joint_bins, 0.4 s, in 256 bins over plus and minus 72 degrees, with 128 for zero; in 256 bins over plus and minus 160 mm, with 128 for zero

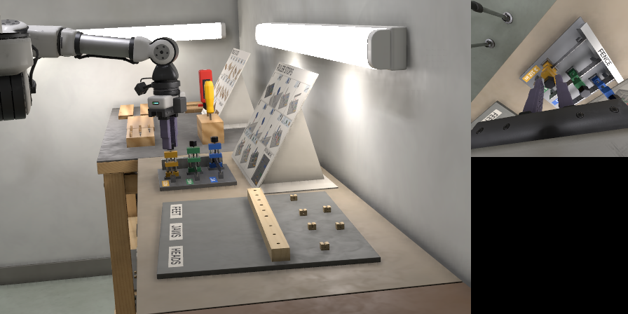R joints -102 104 93 113 78 82 -160, 561 320 101, 0 0 -100, 51 86 0, 22. Torso joints 620. Base. Camera 511 -1314 404, 12 97 -21, 99 -14 -5

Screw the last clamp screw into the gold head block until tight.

128 128 128 128 128 128 128 35 128 128 128 128
